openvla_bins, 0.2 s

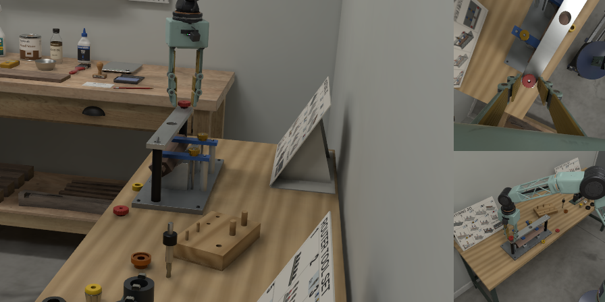R -132 -164 2116, -6 95 30, -97 2 -25, 49. Camera 1558, 6 -95 -30

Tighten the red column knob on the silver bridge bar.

128 128 128 132 69 109 71
